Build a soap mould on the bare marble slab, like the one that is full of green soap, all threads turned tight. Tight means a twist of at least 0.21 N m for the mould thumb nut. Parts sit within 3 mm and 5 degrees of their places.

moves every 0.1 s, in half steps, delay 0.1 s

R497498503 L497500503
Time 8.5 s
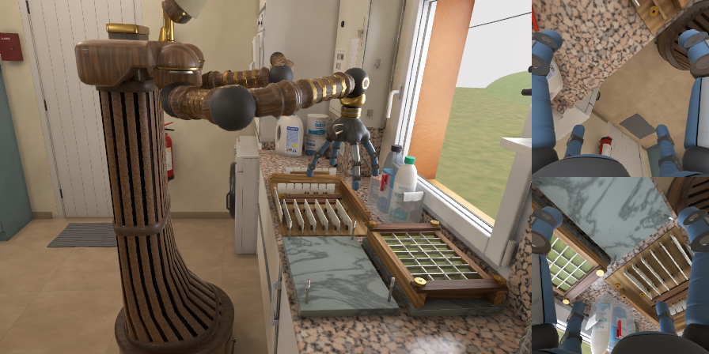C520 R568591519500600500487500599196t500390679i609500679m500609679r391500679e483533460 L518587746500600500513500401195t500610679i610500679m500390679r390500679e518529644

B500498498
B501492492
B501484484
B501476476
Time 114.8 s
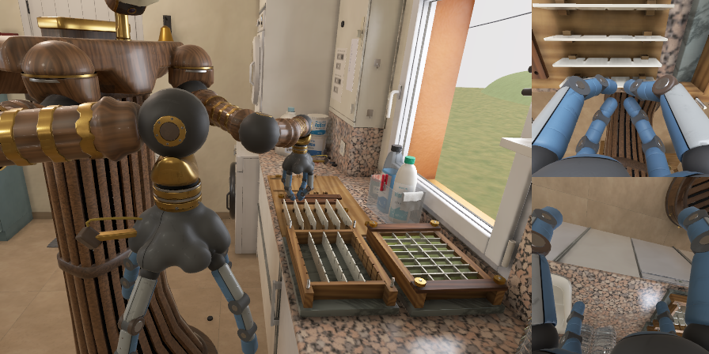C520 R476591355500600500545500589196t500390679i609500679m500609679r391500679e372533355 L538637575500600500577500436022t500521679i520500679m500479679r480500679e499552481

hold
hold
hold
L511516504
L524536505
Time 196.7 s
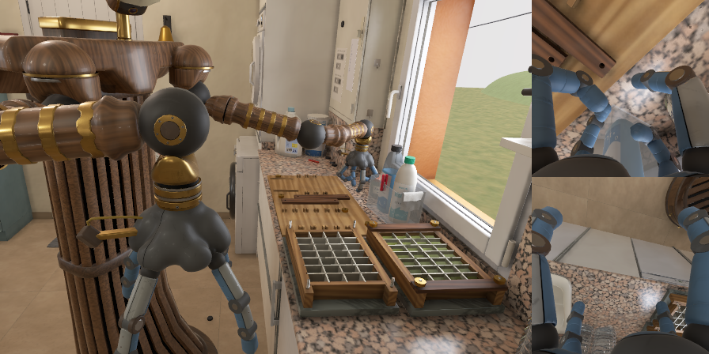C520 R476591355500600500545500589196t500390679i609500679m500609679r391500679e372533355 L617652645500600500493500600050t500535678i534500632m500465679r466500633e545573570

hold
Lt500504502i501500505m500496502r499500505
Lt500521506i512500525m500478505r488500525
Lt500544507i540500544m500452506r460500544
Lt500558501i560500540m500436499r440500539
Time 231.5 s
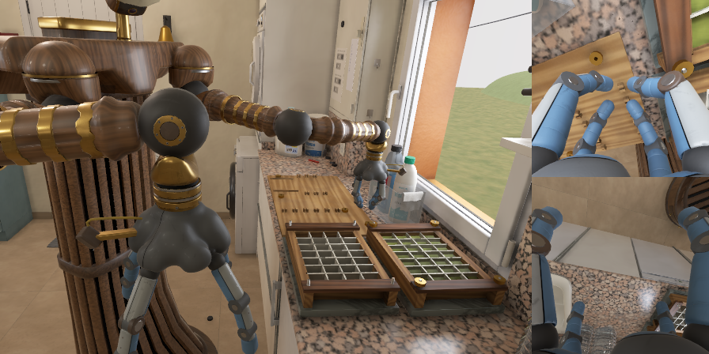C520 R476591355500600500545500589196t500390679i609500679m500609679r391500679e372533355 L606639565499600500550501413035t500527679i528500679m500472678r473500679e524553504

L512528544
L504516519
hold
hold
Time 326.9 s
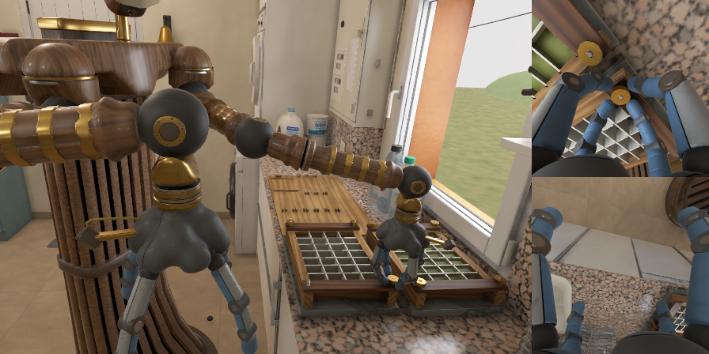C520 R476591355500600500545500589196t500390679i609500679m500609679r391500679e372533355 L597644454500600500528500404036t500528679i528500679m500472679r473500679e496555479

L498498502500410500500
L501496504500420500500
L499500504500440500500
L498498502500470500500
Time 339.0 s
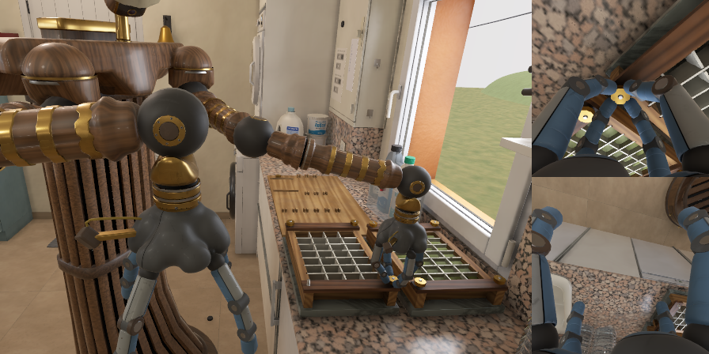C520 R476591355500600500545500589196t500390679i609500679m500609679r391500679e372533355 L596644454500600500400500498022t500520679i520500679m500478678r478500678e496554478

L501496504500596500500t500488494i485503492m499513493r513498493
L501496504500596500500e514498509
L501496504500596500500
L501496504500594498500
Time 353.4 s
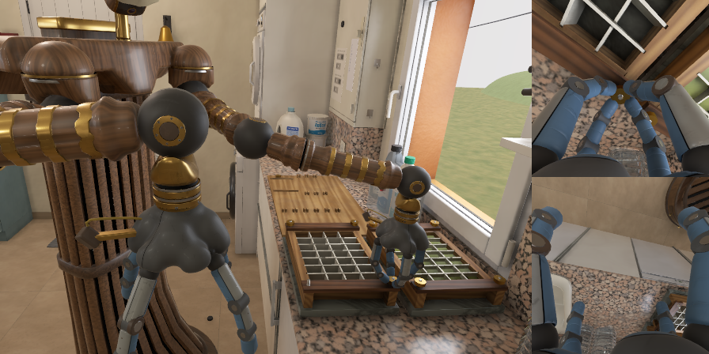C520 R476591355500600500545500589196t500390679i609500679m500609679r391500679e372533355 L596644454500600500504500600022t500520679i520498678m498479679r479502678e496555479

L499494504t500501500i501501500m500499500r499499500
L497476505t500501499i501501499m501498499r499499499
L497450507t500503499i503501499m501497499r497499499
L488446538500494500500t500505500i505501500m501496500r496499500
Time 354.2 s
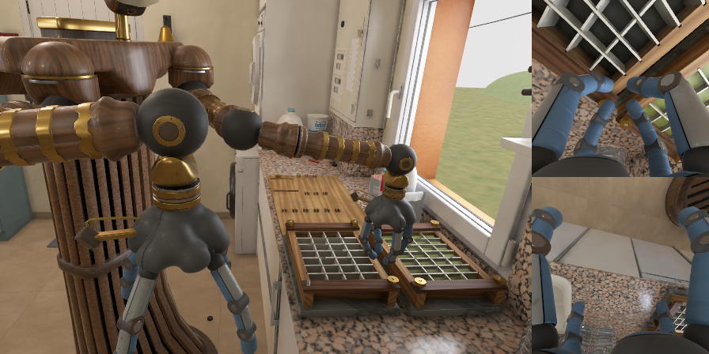C520 R476591355500600500545500589196t500390679i609500679m500609679r391500679e372533355 L591634472500600499487501599035t500527679i527500679m499473679r473500678e488548474

L464506621502430502500r499500500
L464506619502428502500e491502496
L464506621502428502500e502500502
L462504621502428502500e509498504
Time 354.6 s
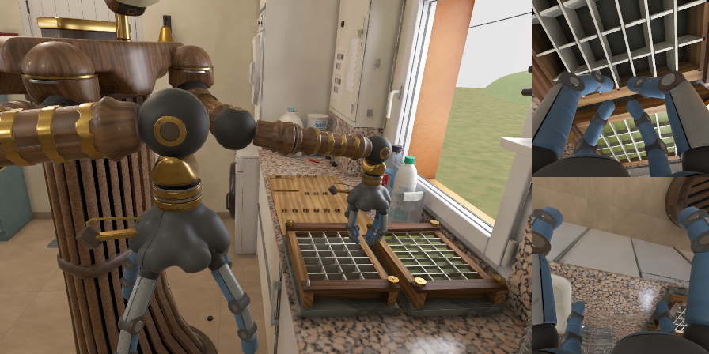C520 R476592355500600500545500589196t500390679i609500679m500609679r391500679e372533355 L583635497500600499439501579035t500527679i527500679m499473679r473500678e484547472

L462504621502428502500e512502506
L462508620500428502500e523506511
L464506619500428502500e530504516
L464506619502428502500e530504516
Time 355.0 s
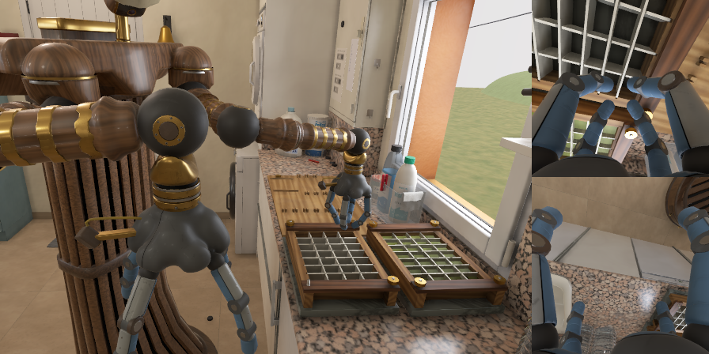C520 R476591355500600500545500589196t500390679i609500679m500609679r391500679e372533355 L576637522500600499407501536035t500527679i527500679m499473679r472500678e486547473

L464502619502430502500e533504517
L464506619500430500500e543508525
L464504619500430500500e545504527
L464504619502430502500e553504535
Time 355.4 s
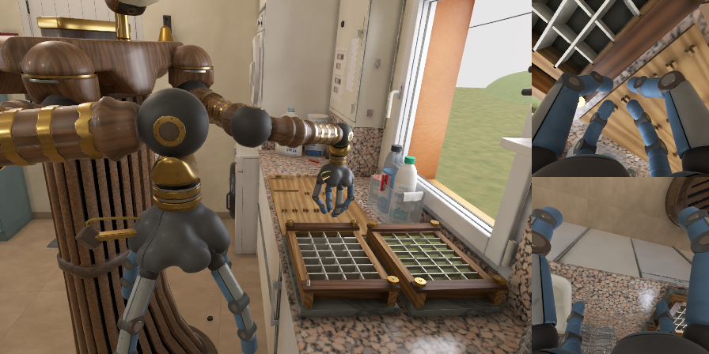C520 R476591355500600500545500589196t500390679i609500679m500609679r391500679e372533355 L568637548501600499402500483035t500527679i527500679m499473679r472500678e494547477

L463506617500430502500e556508539
L465504617500430500500e559504544
L464504619502430500500e563502553
L462504620502430502500
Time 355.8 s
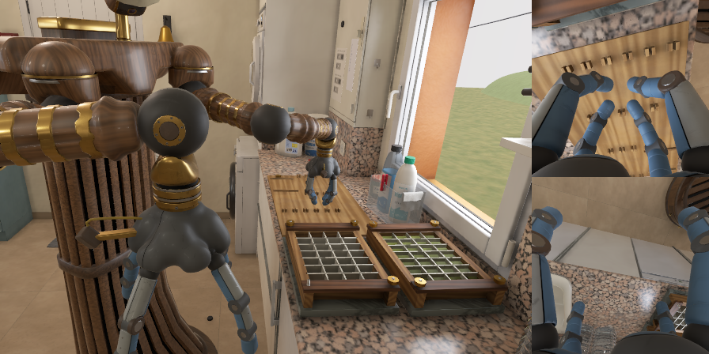C520 R476591355500600500545500589196t500390679i609500679m500609679r391500679e372533355 L561639573501600499425500434035t500527679i527500679m499473679r472500678e506547486

L463504617500430502500
L465506617500430500500
L463506617500430500500e564506576
L461504618500430500500e564498584
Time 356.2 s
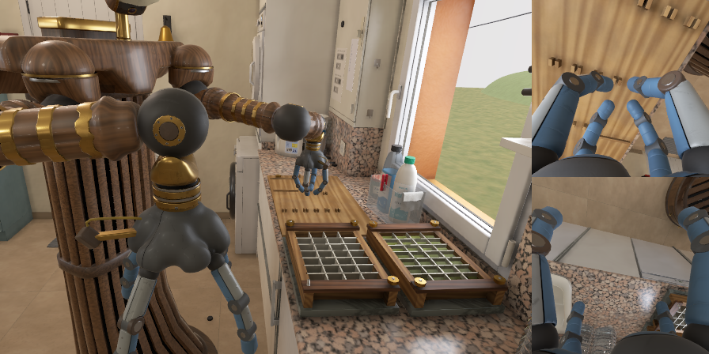C520 R476591355500600500545500589196t500390679i609500679m500609679r391500679e372533355 L553640599500600499469500405035t500527679i527500679m499473679r472500678e522548500

L463504617502430500500e560504591
L464506619502430502500e554510594
L464504619500430502500e554506601
L463506617500430500500e547506608
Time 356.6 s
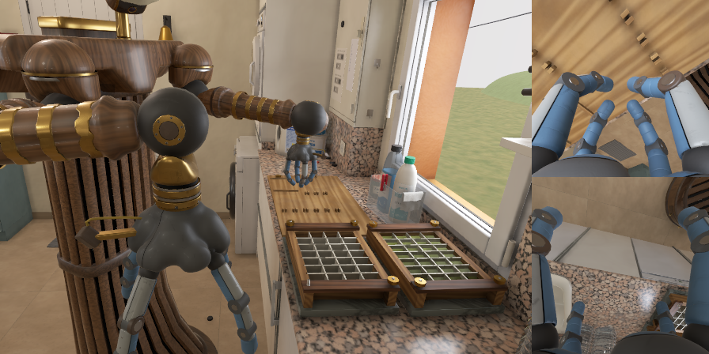C520 R476591355500600500545500589196t500390679i609500679m500609679r391500679e372532355 L545641624500600500522500403035t500527679i527500679m499473679r472500678e536549521

L463506617502430500500e539508608
L465500617502430500500e532502605
L463506617502430500500e526508613
L463506617502430500500e520506612
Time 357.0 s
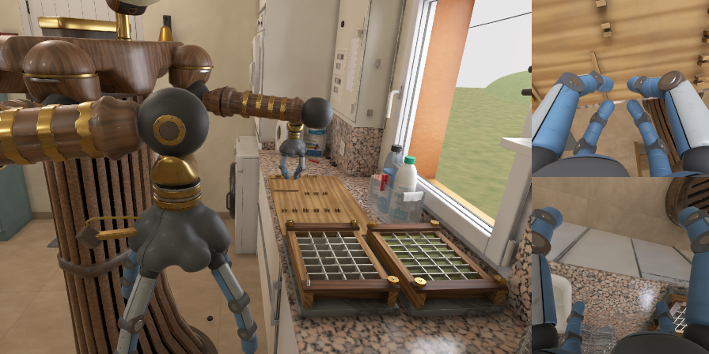C520 R476591355500600500545500589196t500390679i609500679m500609679r391500679e372533355 L538642650500600499569500428035t500527679i527500679m499473679r472500678e546549547

L463506617502430500500e512506616
L463504615502430500500e505510612
L463504615502430500500e499506611
L462504613502438500500
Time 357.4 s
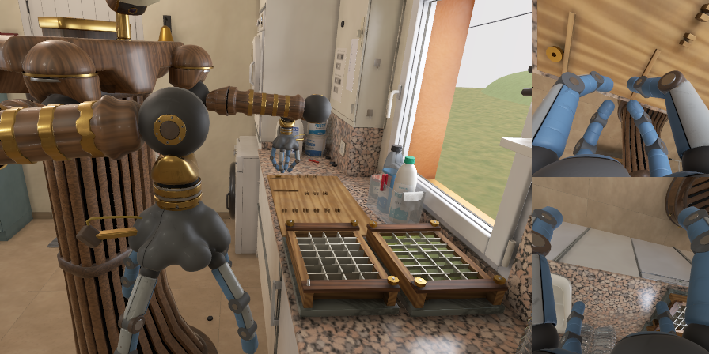C520 R476591355500600500545500589196t500390679i609500679m500609679r391500679e372533355 L530643675500600499597500474035t500527679i527500679m499473679r472500678e549550573

L464504613502448500500
L468502595502466500500
L476502575502484500500e485506567
L485500544e490498539
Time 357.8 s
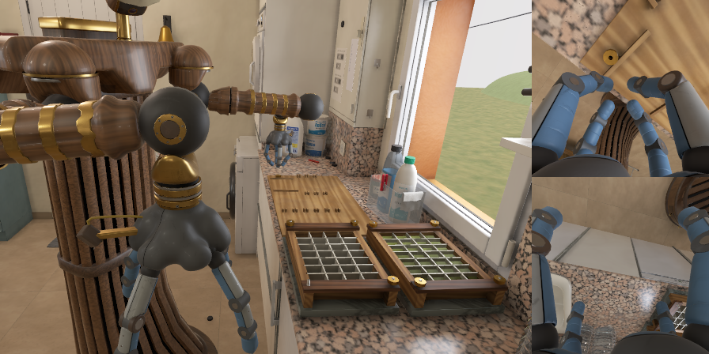C520 R476591356500600500545500589196t500390679i609500679m500609679r391500679e372533355 L523644698499600499600501507035t500527679i527500679m499473679r472500678e546553598

Le498500509
hold
hold
hold
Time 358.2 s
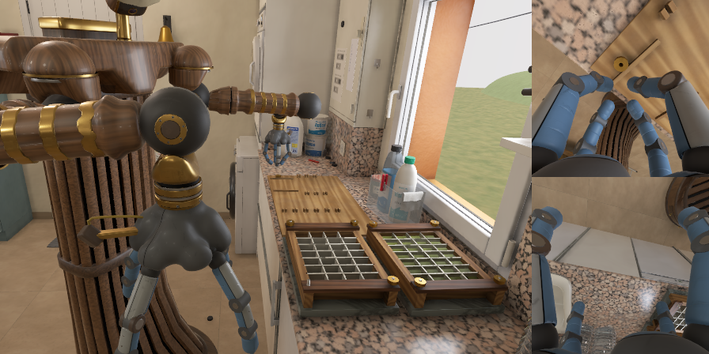C520 R476591355500600500545500589196t500390679i609500679m500609679r391500679e372533355 L522644701500600500600501508035t500527679i527500679m499473679r472500678e545553603

hold
hold
L498500498
hold
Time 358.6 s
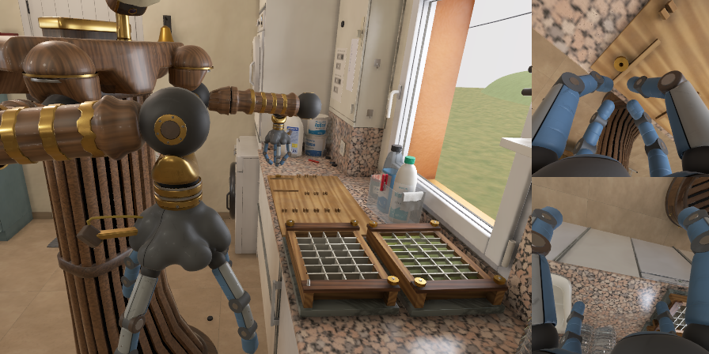C520 R476591355500600500545500589196t500390679i609500679m500609679r391500679e372533355 L522645702500600500600500508035t500527679i527500679m499473679r472500678e545553603

hold
hold
L506518509
L514538517
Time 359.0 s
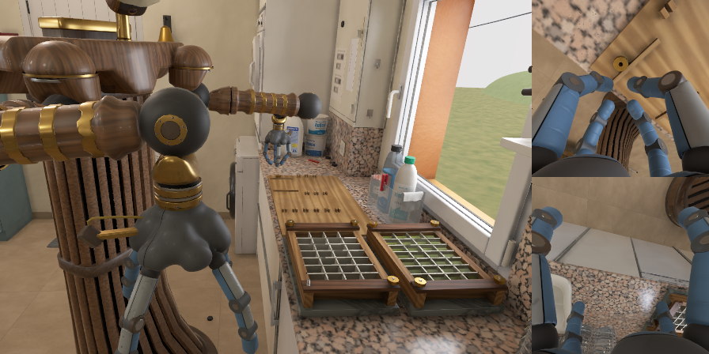C520 R476591355500600500545500589196t500390679i609500679m500609679r391500679e372533355 L523645701500600500600500508035t500527679i527500679m499473679r472500678e545553603

L515558519
L514566517e491532516
L509558510e492528512
L501542504
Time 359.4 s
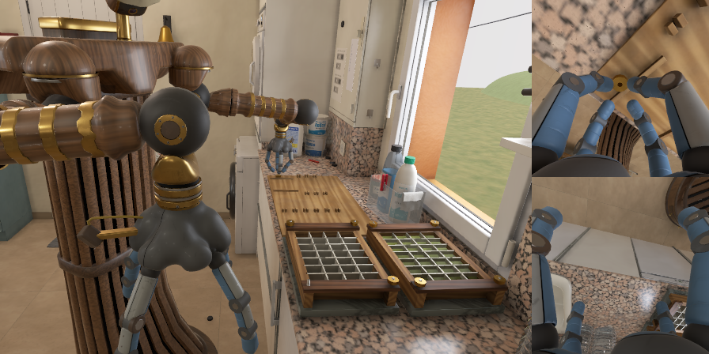C520 R476591355500600500545500589196t500390679i609500679m500609679r391500679e372533355 L526658705499600499600501508035t500527679i527500679m499473679r472500678e543560607

L496530499
L497524497
L498512498
hold
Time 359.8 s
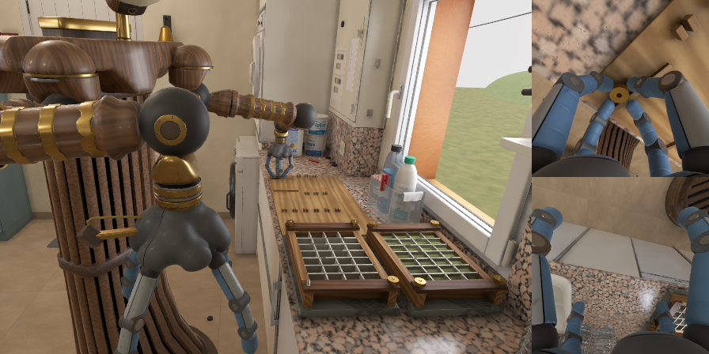C520 R476591355500600500545500589196t500390679i609500679m500609679r391500679e372533355 L526664705499600500600501508035t500527679i527500679m499473679r474500677e542564607

Lr498500502
Lr497500503
L498504502
L498490502r496500503
L497472503r496500503
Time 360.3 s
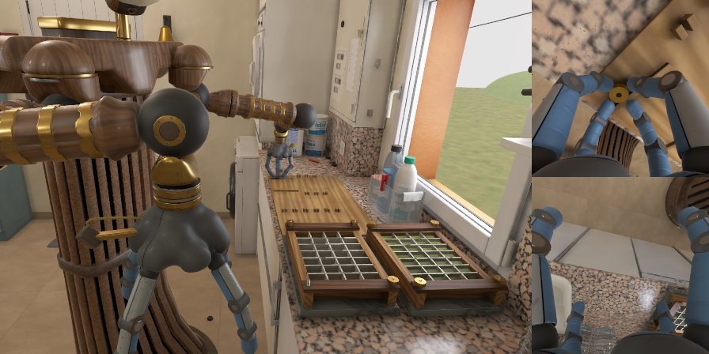C520 R476591355500600500545500589196t500390679i609500679m500609679r391500679e372533355 L526663705500600499600500508035t500527679i527500679m499473679r474500678e542564608

L496452499r498500501e508472490
L492442494r501500499e509462488
L487440487
L484444483
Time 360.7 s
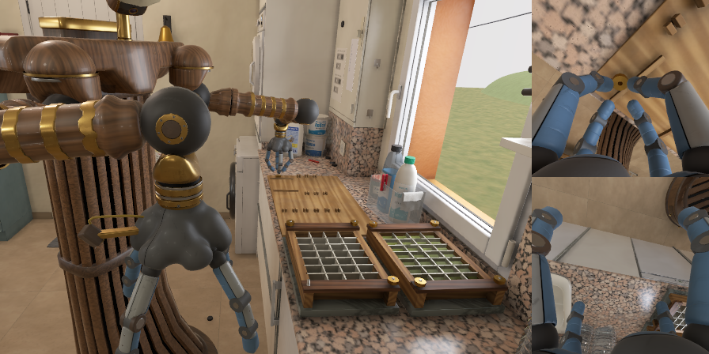C520 R476591356500600500545500589196t500390679i609500679m500609679r391500679e372533355 L525654705500600500600500508035t500527679i527500679m499473679r471500679e543559606

L484454483
L487466489
L492482494
hold
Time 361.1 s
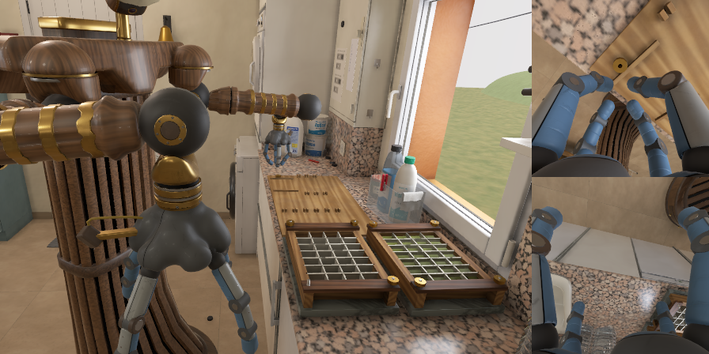C520 R476591355500600500545500589196t500390679i609500679m500609679r391500679e372533355 L523645701500600500600500508035t500527679i527500679m499473679r472500679e545554603

hold
hold
L504518509
L512538518e494516518
